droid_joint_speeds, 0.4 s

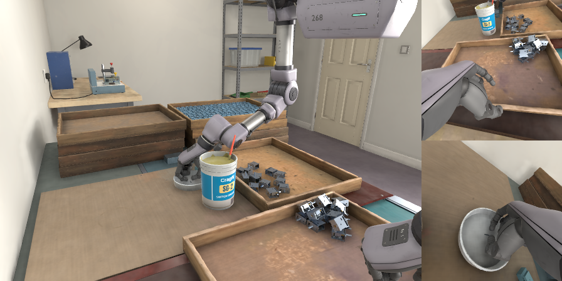R joints -12 0 84 -31 -44 53, 384 -325 7, 0 0 -100, 81 -58 0, 2, tips 16 34 108, 22 59 109, 5 44 74, -11 40 66, -27 37 60. L joints 28 25 45 -134 97 90, 439 334 106, -39 13 -91, -17 96 21, 31, tips 15 -15 124, 23 -78 126, 5 -43 74, -11 -40 66, -27 -37 60. Torso joints 591. Base. Camera 934 411 476, -63 -71 -33, -75 66 0

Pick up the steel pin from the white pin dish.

[0.01, 0.00, -0.07, -0.04, 0.05, 0.04, 0.97, 0.000, 0.000, 0.000, 0.000, 0.000, 0.000, 0.000, 0.000, 0.000, 0.000, 0.000, 0.000, 0.000, 0.000, 0.000, 0.00, 0.00, 0.00, 0.00, 0.00, 0.00, 0.68, 0.000, 0.000, 0.000, 0.000, 0.000, 0.000, 0.000, 0.000, 0.000, 0.000, 0.000, 0.000, 0.000, 0.000, 0.000, 0.000, 0.000, 0.000, 0.000]
